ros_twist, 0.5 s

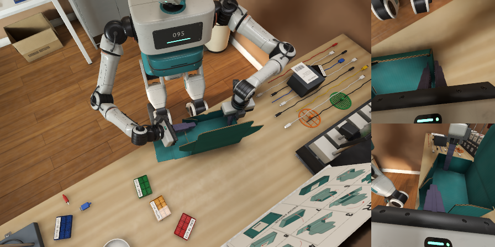R 431 -18 37, -16 88 -44, 98 18 0, 0. L 454 168 16, 1 0 -100, 1 100 0, 9. Base. Camera 840 -159 929, -43 12 -90, 27 96 0

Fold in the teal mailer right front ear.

right_twist: {linear: {x: 0.032, y: -0.129, z: 0.034}, angular: {x: -0.16, y: -0.32, z: 0.05}}
right_gripper: {position: 0.000}
left_twist: {linear: {x: 0.000, y: 0.000, z: 0.002}, angular: {x: 0.00, y: 0.00, z: 0.00}}
left_gripper: {position: 0.005}
cmd_vel: {linear: {x: 0.000, y: 0.000}, angular: {z: 0.000}}
